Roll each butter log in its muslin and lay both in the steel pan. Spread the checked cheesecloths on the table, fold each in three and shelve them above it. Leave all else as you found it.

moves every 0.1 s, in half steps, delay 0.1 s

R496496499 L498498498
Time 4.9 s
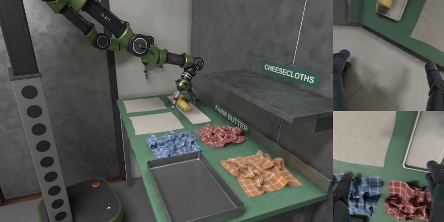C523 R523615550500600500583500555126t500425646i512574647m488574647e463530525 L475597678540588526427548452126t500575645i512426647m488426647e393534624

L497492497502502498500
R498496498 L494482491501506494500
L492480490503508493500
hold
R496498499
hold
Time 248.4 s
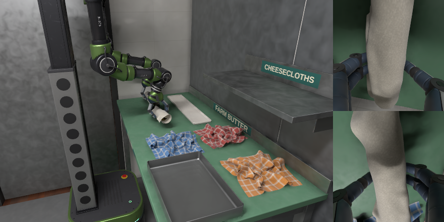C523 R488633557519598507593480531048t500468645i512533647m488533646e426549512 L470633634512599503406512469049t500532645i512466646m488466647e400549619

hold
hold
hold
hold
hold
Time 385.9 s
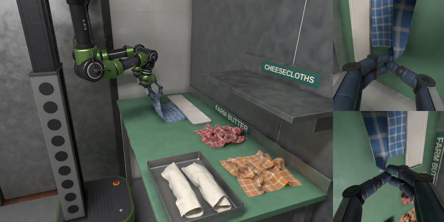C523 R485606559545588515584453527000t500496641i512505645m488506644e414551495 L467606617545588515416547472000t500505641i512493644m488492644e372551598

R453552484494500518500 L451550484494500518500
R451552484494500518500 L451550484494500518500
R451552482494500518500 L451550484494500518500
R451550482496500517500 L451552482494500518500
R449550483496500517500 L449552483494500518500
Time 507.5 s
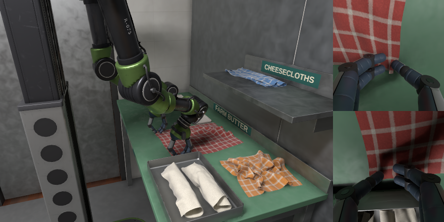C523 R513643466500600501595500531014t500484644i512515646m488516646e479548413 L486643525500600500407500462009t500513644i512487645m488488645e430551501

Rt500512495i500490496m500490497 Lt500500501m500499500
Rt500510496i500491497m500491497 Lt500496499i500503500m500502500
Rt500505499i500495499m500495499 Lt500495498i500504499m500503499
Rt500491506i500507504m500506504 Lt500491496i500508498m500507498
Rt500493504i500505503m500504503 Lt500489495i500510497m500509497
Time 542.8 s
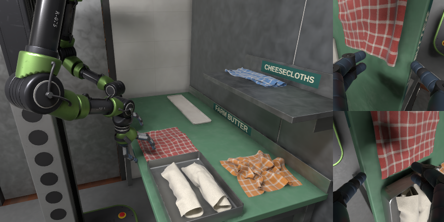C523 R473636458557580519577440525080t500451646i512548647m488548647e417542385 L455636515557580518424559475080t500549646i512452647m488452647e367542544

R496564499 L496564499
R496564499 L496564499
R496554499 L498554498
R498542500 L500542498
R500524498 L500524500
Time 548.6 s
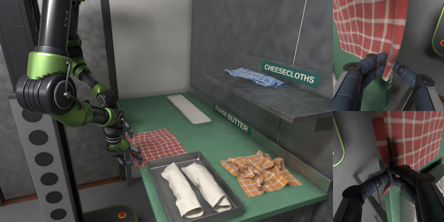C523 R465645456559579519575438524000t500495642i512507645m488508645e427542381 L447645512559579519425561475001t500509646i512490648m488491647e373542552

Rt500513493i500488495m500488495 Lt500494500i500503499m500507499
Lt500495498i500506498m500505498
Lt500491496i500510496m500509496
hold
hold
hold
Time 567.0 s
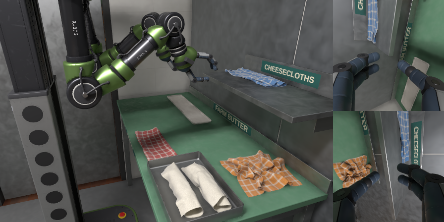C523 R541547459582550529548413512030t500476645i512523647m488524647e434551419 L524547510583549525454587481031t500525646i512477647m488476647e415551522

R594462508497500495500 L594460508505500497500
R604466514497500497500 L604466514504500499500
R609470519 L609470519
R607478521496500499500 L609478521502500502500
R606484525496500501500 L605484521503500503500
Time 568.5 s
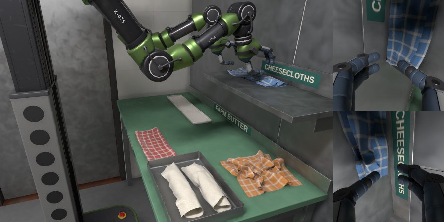C523 R596546471576560525557420519030t500476645i512523647m488524647e488535437 L580546520576560525443580482031t500525646i512477647m488477646e466528519

R496498501
hold
hold
hold
R497498503
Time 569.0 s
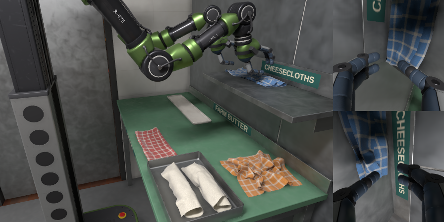C523 R596546471576560525557420519030t500476645i512523647m488524647e488535437 L580546520576560524443580481031t500525646i512477647m488477646e466528519

hold
R497498503 L496498501
hold
hold
R505502503500500502500i500499500m500499500 L505502505500500502500t500499500i500501500m500501500
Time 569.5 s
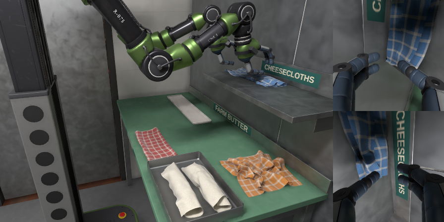C523 R595546471576560525557420519030t500476645i512523647m488524647e488535437 L579546520576560524443580481031t500525646i512477647m488477646e466528519

R513504505499500504500 L512504506499500504500m500500501
R522512507497500507500t500503499i500497499m500497499 L520512508497500507500t500496499i500503499m500503499
R529518510496500509500t500502500i500498500m500498500 L525518509498500509500t500498500i500502500m500502500
R527524510496500509500t500504499i500497499m500497499 L525524511496500509500t500496499i500503499m500503499
R523526509496500511500t500508497i500493498m500493498 L519528510496500511500t500501500i500499500m500499500
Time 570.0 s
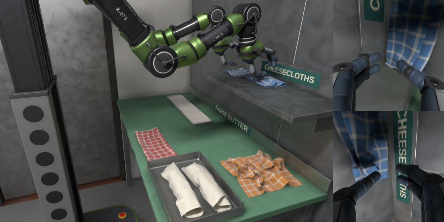C523 R600548473573564524561423520026t500478645i512521646m488521646e492532438 L583548521573564524440577480026t500522645i512479646m488479646e470525519

R516530507496500511500t500501500i500499500m500499500 L512530508495500513500t500501500i500500501m500500501
R512530506497500513500t500498502i500502501m500502501 L507532503495500513500t500501501i500499501m500500501
R505530503496500511500 L502528502496500511500m500501500
R500524502496500509500m500502501 L500524502498500509500
R498514500497500507500t500499500 L498514502
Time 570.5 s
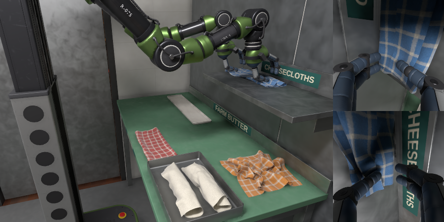C523 R603555474567570522567429522025t500479646i512520646m488521646e497528440 L586555522567571522433571478026t500522646i512479647m488479647e475519520

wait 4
Rt500499500
hold
Rt500498500 L496498499
hold
hold
L496498501
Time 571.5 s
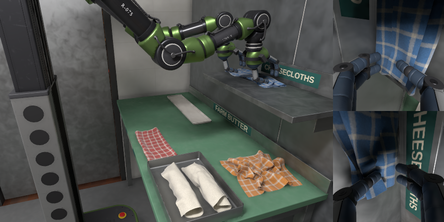C523 R603557474566572522569431522026t500478645i512521647m488521647e499527440 L586557522566572522432570478026t500522646i512479647m488480646e476518521

Rt500499501
hold
R496498501 L496498501
R489498498 L490498500
R481498496502500498500 L483498496
R470498492 L472498492500500498500
R462498488501500496500 L465496489501500496500
R458498487 L459496489
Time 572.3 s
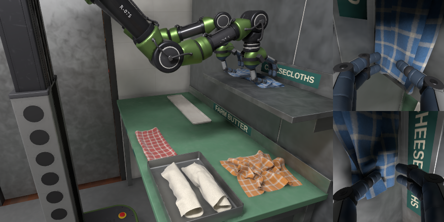C523 R600556473566571522568430522026t500478646i512521647m488521647e496529439 L584557522567571522432570478026t500522646i512479647m488479646e474520520

R456500487501500496500 L459498489501500496500
R456498487501500496500 L458500487501500496500
R456498487501500496500 L459500489
R456498487501500496500t500499500 L459498489501500496500
R454500488 L459498489
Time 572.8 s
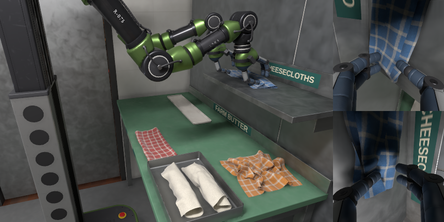C523 R592556470569569523566428521026t500478646i512521647m488521647e488535437 L575557519569569522434572478026t500522646i512479647m488480646e466528519

R454498488501500496500 L456498487501500496500
R456498487501500494500 L458498487503500495500
R456498487503500493500 L456500487503500493500
R456498487503500493500 L458498487503500493500
R456498487503500493500t500500499 L456498487503500493500
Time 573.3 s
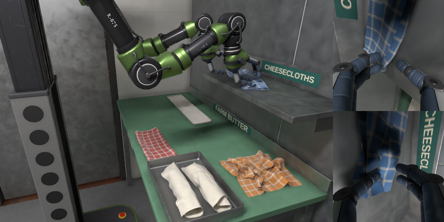C523 R583556467571566523563425521026t500477646i512521647m488521647e479541434 L567556516571566523437575479026t500522646i512479647m488480646e458534518

R456500487 L458498487503500493500
R456500487501500494500 L456500487503500493500
R456500487501500494500t500500501 L459500489
R463498490t500500501 L463500490501500496500
R470498492501500496500 L470498492501500496500
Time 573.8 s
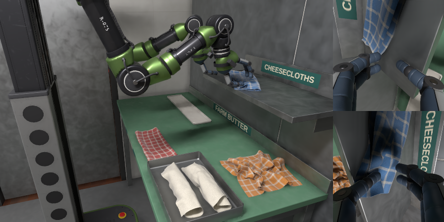C523 R574556464574563524560422520026t500478645i512521647m488521647e470545431 L558556513574563524440578481026t500522646i512479647m488480646e449540518

R481498496502500498500
hold
hold
L498500500
hold
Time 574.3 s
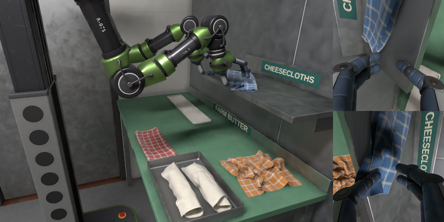C523 R571556464575562524558421519026t500478646i512521647m488521647e466547430 L556556512575561524442579481026t500522646i512479647m488479646e446541518

hold
L502488500
L508478500502500498500
L518468500501500496500
L526466498501500496500
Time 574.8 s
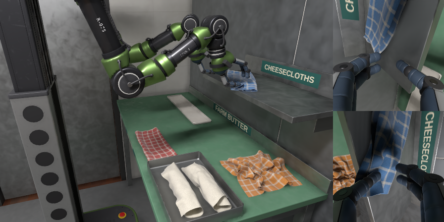C523 R571556464575562524559421519026t500478646i512521647m488521647e466547430 L557554512575561524442579481026t500522646i512479647m488480646e446541518

L536474496
L542484495500500500500
L548492495498500502500
L552496494499500504500
L556496496497500505500
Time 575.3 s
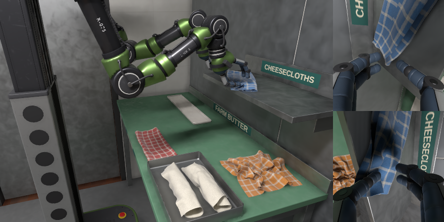C523 R571556464575562524559421519026t500478646i512521647m488521647e466547430 L566550511576561525442580481026t500522646i512479647m488479646e454537516

L556498496497500507500
L550498495497500507500
L544500496497500507500
L536514496496500509500
L529528500496500509500
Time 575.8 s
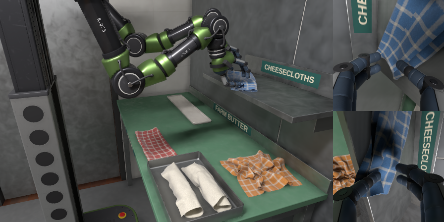C523 R571556464575562524559421519026t500478646i512521647m488521647e466547430 L577551510572565524439576480026t500522646i512479647m488479646e465528515

L518536500496500509500
L513532501497500507500
R498498500 L506520501
hold
hold
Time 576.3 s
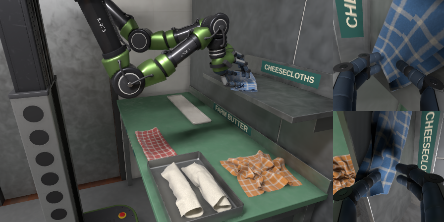C523 R571556464575562524559421519026t500478646i512521647m488521647e466547430 L581557510569569523434572478025t500522646i512479647m488479646e470523515

Lt500501500
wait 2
Lt500502500
L496498501
L490498502
L484500504
L474500504t500502500
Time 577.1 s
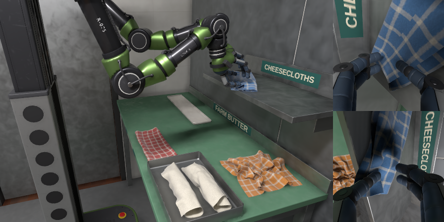C523 R571556463575562524559421519026t500478646i512521647m488521647e466547430 L581557510569569522434572478025t500522645i512479647m488479646e470523515

L466500505
L462498504502500498500t500503501
L460498505
L460498503501500496500
L462500502
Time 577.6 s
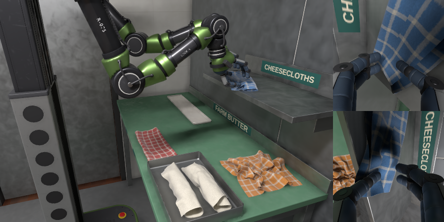C523 R571556463575562525559421519026t500478646i512521647m488521647e466547430 L575557511569568523435573479026t500522645i512479647m488479646e465528516

L461500501501500496500
L463500500
L461500499501500496500
L461500499503500495500
L460500497503500493500
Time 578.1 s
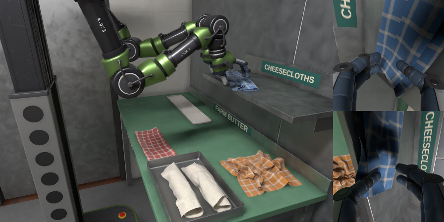C523 R571556463575562525559421519026t500478646i512521647m488521647e466547430 L567557511571567523437575479025t500522645i512479647m488479646e458534516

L462500496503500493500
L462500494
L464500494501500496500
L468500495501500496500t500503501
L474500495501500496500
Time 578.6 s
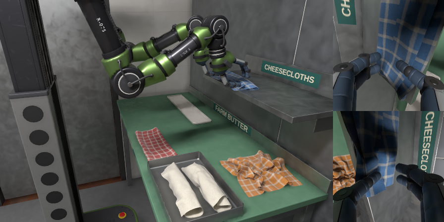C523 R571556463575562525559421519026t500478646i512521647m488521647e466547430 L560557510574563524440577480025t500522645i512479647m488479646e450539516

L483500498
hold
hold
hold
R494498499 L494500499
R489496498 L491500498502500498500
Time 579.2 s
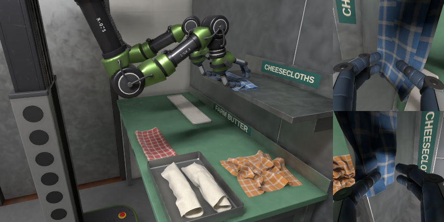C523 R571556463575562525559421519026t500478646i512521647m488521647e466547430 L557557509575562524441579480025t500522646i512479647m488479646e447541516

R485498497502500498500 L487500497
R485498497 L487500497t500504501
R485500497 L487500497
R487500497500500498500 L489500498502500498500
L492500500
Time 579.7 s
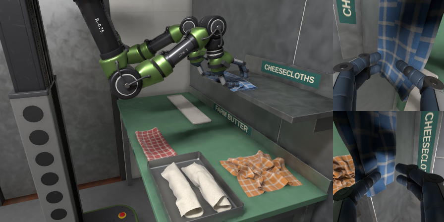C523 R569556463575561525558420519026t500478646i512521647m488521647e464547429 L555557508575561524442579481025t500522646i512479647m488479646e445542516

hold
hold
hold
R494490499501500496500t500499500i500501500 L494490501500500498500t500505500m500499500
R491484498503500493500t500498500i500502500m500501500 L490482500501500494500t500506500i500499499m500498500
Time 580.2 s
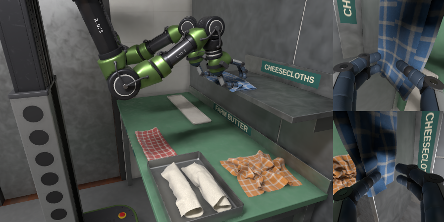C523 R568556463576560525557420519026t500478646i512521647m488521647e463548429 L554557508576560525443580481026t500522646i512479647m488479646e444542516

R485480497502500491500 L482478502502500491500
R476484495502500491500t500498500i500502500m500503500 L471480500502500491500t500502500i500498500m500497500
R463490490503500493500m500502500 L459486499503500493500t500499500m500498500
R452496486t500498500i500502500m500503500 L446494496t500499500i500497500m500498500
R447500483502500498500i500502500 L441500495501500496500i500498500
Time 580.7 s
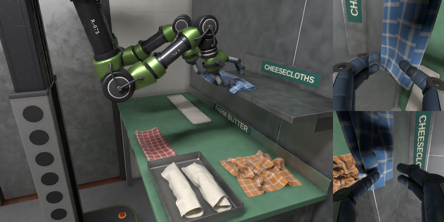C523 R564553461579556526553417517030t500476646i512523647m488523647e458549427 L549553508579556525447583482033t500527646i512477647m488476647e440544517

R447502485t500498500i500503500m500502500 L442504497t500501500i500497500m500498500
R459508489i500502500 L452510498
R470516492498500502500t500498500i500502500m500502500 L467516501500500502500i500498500m500498500
R483534496499500504500 L480532502499500504500
R489546498497500507500 L489546505497500507500
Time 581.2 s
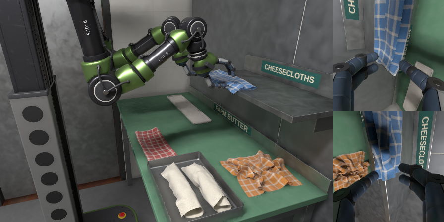C523 R555555458579556526553417517036t500473646i512526647m488526647e449551424 L539555508579555526447583483036t500527646i512474647m488474647e430547518

R500544500497500507500 L499544506498500509500
R509530504497500507500i500499500m500499500 L510532508497500507500i500501500
R520516508 L518516508497500505500
R525506509499500504500t500501500 L525508509499500504500
R520502508 L518500508
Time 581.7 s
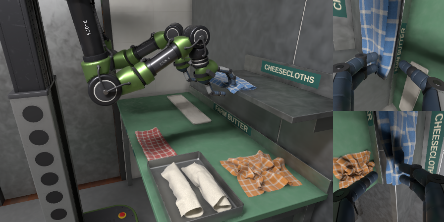C523 R557563459576559525556420518036t500472646i512526647m488526647e449551424 L541563509576560525443580481036t500527646i512474647m488474647e430548519

L509500504
hold
hold
hold
hold
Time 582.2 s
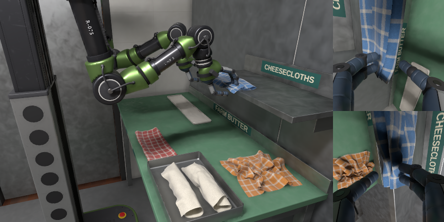C523 R559563460576560525557420519035t500473646i512526647m488526647e452550425 L543563510576560525443580482036t500527646i512474647m488474647e432547519

hold
R493498504t500501500i500499500m500499500 L494500499t500499500m500501500
R487498507 L489498498t500495499i500503499m500503499
R479498509t500504499i500497499m500496499 L485498495t500497500i500502500m500503500
R479500509t500503500i500497500m500497500 L483498496t500495498i500504499m500504499
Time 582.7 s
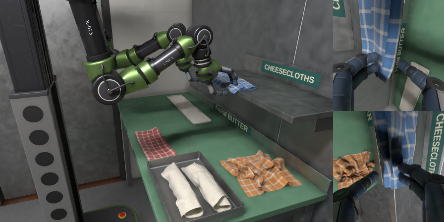C523 R558563460576560525557420519034t500474646i512525647m488525647e451550425 L542563509576560525442580482032t500525645i512475646m488475646e432547519

R481502508t500506498i500496499m500496499 L485502497t500499500i500502500m500502500
R487506507t500503500i500498500m500497500 L489508498t500496499i500502499m500502499
R493512504t500503499i500498499m500497499 L494512499t500491497i500506498m500507498
R498514502t500508497i500493498m500493498 L498516500t500499500i500500501m500501500
R500512502t500501500i500499500m500499500 Lt500494498i500506499m500506499
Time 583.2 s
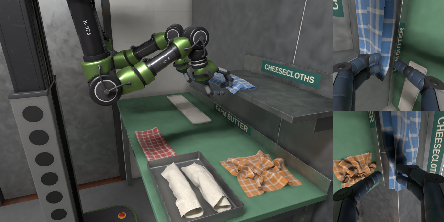C523 R556564462576560525557420519024t500480645i512521646m488520646e449551424 L540564509576560525443580482020t500518643i512480645m488480645e430548519

Rt500505499i500496500m500496499 Lt500504503i500499502m500499502
Rt500497502i500502501m500501501 Lt500498500i500502500m500502500
Rt500496502i500501501m500502501 Lt500504502i500498501m500498501
Ri500502501
hold
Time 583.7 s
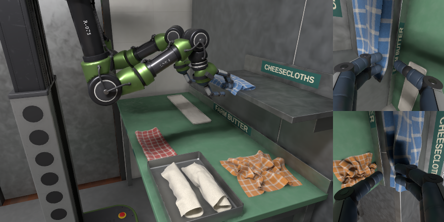C523 R556566462576560525557420519021t500480645i512519646m488519646e448551424 L540566509576560525443580482021t500519645i512481646m488481646e429548519

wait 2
R498496500t500503499i500499500m500499500 L498498502t500498500i500501500m500501500
R500494500t500507498i500495499m500495499 L500496502t500493498i500505499m500504499
R500492502t500502500i500499500m500499500 L502494502t500496500i500504500m500504500
R502492502t500506498i500495499m500495499 L502494502t500496500i500504500
R502494502t500501501i500498501m500498501 L502494502t500497501i500503501m500503501
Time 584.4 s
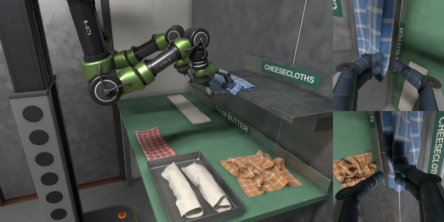C523 R556565462576560525557420519017t500483645i512517646m488517646e449551425 L541565509576560525443580482015t500516645i512484646m488484646e430548519

R502494502t500503501i500496501m500496501 L500494502t500496501i500504501m500504501
R500494502t500502502i500497501m500497501 L500492502t500496500i500504500m500504500
R500492502t500504500i500495500m500495500 L500492502t500495500i500506500m500505500
R500492502t500505500i500494500m500494500 L500492502t500495500i500506500m500506500
Rt500506500i500494500m500494500 L500494502t500495500i500505500
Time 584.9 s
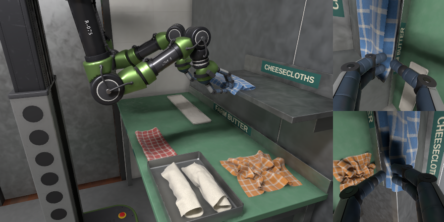C523 R557564462576560525557420519007t500488646i512512647m488512647e450550425 L541564509576560525443580482004t500510645i512489647m488489647e431547519

R500496502t500505500i500494500m500494500 L500496500t500495500i500506500m500506500
Rt500505500i500494500m500494500 Lt500497499i500503499m500503499
Rt500506500i500494500m500494500 Lt500491496i500508497m500507497
Rt500505500i500494500m500494500 L498498500t500484492i500513494m500513494
Rt500506498i500495498m500495498 Lt500484491i500514494m500513494
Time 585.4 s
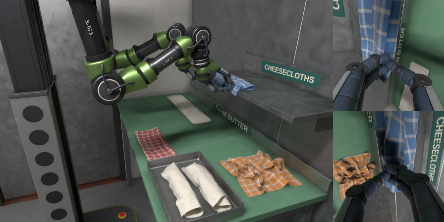C523 R558563462576560525557420519000t500495646i512504648m488504648e451550425 L542563509576560525443580482000t500504644i512496646m488495646e431547519

Rt500513493i500488494m500488494 Lt500492496i500508497m500507497
Rt500520488i500483491m500483491 Lt500499500i500502500m500501500
Rt500522486i500482490m500481490 Lt500501500i500501499m500500501
Rt500521488m500482491 Li500500499
Ri500483491m500483491
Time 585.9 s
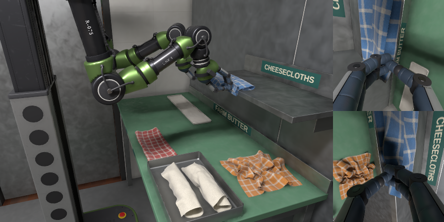C523 R558563462576560525557420519000t500498644i512501646m488501646e451550425 L542563509576560525443580482000t500504644i512496646m488496646e432547519

Li500501499m500501499
Lt500498500i500502500
hold
hold
Li500502499
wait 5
Lt500499499i500501499
hold
hold
Lt500498499i500503499m500502499
Lt500498500
hold
hold
Li500502500m500501500
Lt500499500
hold
Lt500500499i500502499
Lt500500499i500501500
Li500501500
Lt500498500i500502499m500502500
hold
hold
Lt500499500i500501500m500501500
Lt500501500i500500499
hold
Li500501499
Lt500499500m500501499
Rt500519489i500484491m500484491 Lt500498499
R496498499500500498500t500511493i500491494m500491494 L496498501500500498500t500501500i500499500m500499499
Rt500501498i500499498m500499498 L496500499t500504500i500497500m500497500
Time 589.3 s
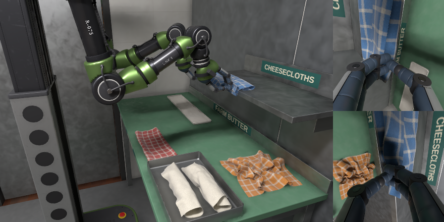C523 R558563462576560525557420519000t500499644i512501646m488501647e451550425 L542563509576560525443580482000t500505645i512496646m488496647e432547519

R494500499502500498500t500487501i500512500m500512500 L494500499t500510500i500491500m500491500
R494500499502500498500t500494501i500506500m500506500 L494500499501500496500t500505500i500495500m500495500
R494500499501500496500t500487502i500512501m500513501 L494500499t500510500i500490500m500490500
R494500499t500495501i500505501m500506501 L494500499501500496500t500504500i500495500m500495500
R494500499501500496500t500489500i500511500m500511500 Lt500509500i500491500m500491500
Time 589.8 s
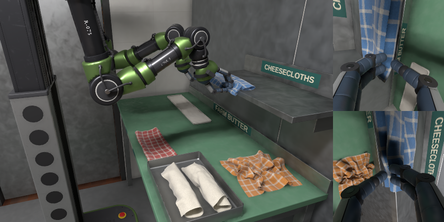C523 R557563462577559525556419518007t500487646i512511646m488512647e449551425 L541564509577559525444581482010t500514645i512487646m488487646e430547519

Rt500496500i500504500m500504500 L496500501502500498500t500504500i500495500m500495500
R496500499t500491500i500509500m500509500 L496500501502500498500t500508500i500493500m500492500
R496500499502500498500t500496500i500504500m500504500 L496502499501500496500t500505500m500495500
R494500499501500496500t500492500i500508500m500508500 Lt500507500i500493500m500493500
R494500499t500497500i500504500m500504500 L496500499501500496500
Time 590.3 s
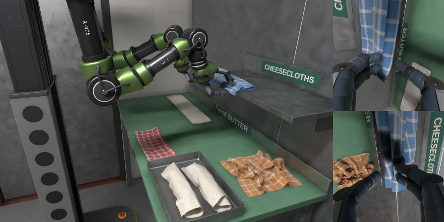C523 R557564462578557526554418518026t500477646i512521646m488521647e447551424 L541564509578557525446582482028t500524645i512478646m488478646e429548519

R498502500501500496500t500493500i500508500m500507500 L498502500501500496500t500506500i500493500m500494500
R502502502503500493500t500496500i500504500m500504500 L500504502503500493500m500495500
R505504503503500493500t500493500i500507500m500507500 L505504503503500493500t500506500i500494500m500494500
R507504505503500493500t500497500i500504500m500504500 L507504505503500493500m500495500
R513502505501500494500t500496500i500505500m500505500 L513502505501500494500i500497500
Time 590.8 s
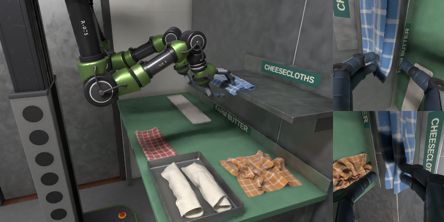C523 R557564462580553526551415516043t500469646i512529647m488530647e445551423 L542565509580553526449585484045t500532645i512470646m488470647e427548520

R520500508501500494500 L518500508501500496500t500502500i500498500
R526498508m500502500 L525498509501500496500
R527494510501500496500t500500499i500500501m500499500 L527494510t500500501i500500501m500501500
R520486508i500499500m500499500 L520488508t500499500i500501500
R509478504t500501500 L509476504500500498500t500499500i500501500
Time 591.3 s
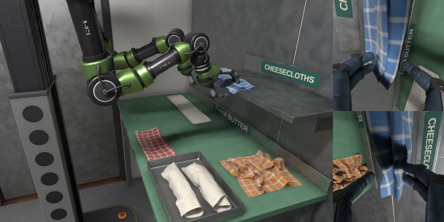C523 R562564464582550527548414516049t500467645i512533647m488532647e448551424 L547565511582551527452586484049t500534646i512467647m488468647e429548519

R500468500t500505499i500497499m500497499 L500468500t500495499i500504499m500503500
R496466499t500500501i500499500m500499500 L496468499t500499500i500501500m500501500
R494476499t500500501 L496476499
L496488501
hold
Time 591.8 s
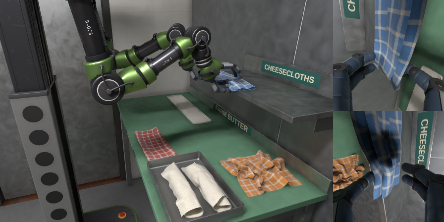C523 R563559464582550527547413516046t500468646i512531647m488531647e450550425 L547559511582550526452586484045t500532645i512469647m488469647e431547519

hold
L498498500
Rt500500499
R498500498 L498500498
R500504498t500501500i500499500m500499500 L498504498i500501500
R501510496500500502500 L498512498
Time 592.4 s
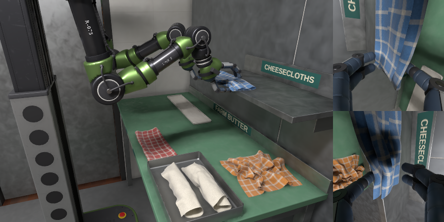C523 R563559464582550527547413516046t500468645i512531647m488531647e450550425 L547559511582550526452586484045t500532646i512469647m488469647e432547519

R501516494 L498518500500500502500t500499500m500501500
R502520491498500502500m500499500 L498524500
R502522491498500502500t500501500i500499500 L500524498499500504500i500501500
R502524489m500499500 L500524498t500497500i500502500m500502500
R500522490498500502500 L500524498498500502500t500499500i500501500m500501500
